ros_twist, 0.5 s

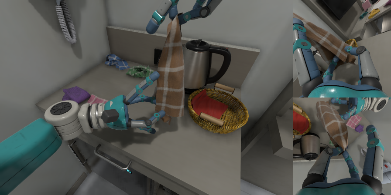R 443 24 477, 26 43 -86, 37 78 50, 0, tips 0 -6 123, 75 0 122, 0 8 123, -75 0 122. L 401 42 283, 39 -92 0, -92 -39 0, 22, tips 0 18 123, 96 0 109, 0 -17 123, -95 0 110. Base. Head 13 41. Camera 158 18 531, 73 16 -66, 22 -98 0

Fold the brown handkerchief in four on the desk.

right_twist: {linear: {x: 0.000, y: 0.000, z: 0.000}, angular: {x: 0.00, y: 0.00, z: 0.00}}
right_gripper: {position: 0.000}
right_thumb: {thumb_x: 0.000, thumb_y: 0.000, thumb_z: 0.000}
right_index: {index_x: 0.000, index_y: 0.000, index_z: 0.000}
right_middle: {middle_x: 0.000, middle_y: 0.000, middle_z: 0.000}
right_ring: {ring_x: 0.000, ring_y: 0.000, ring_z: 0.000}
left_twist: {linear: {x: 0.002, y: -0.004, z: -0.001}, angular: {x: 0.00, y: 0.00, z: 0.00}}
left_gripper: {position: 0.020}
left_thumb: {thumb_x: 0.000, thumb_y: -0.006, thumb_z: 0.000}
left_index: {index_x: 0.000, index_y: 0.000, index_z: 0.000}
left_middle: {middle_x: 0.000, middle_y: 0.005, middle_z: -0.001}
left_ring: {ring_x: 0.000, ring_y: 0.000, ring_z: 0.000}
cmd_vel: {linear: {x: 0.000, y: 0.000}, angular: {z: 0.000}}
head: {pan: 0.00, tilt: 0.00}
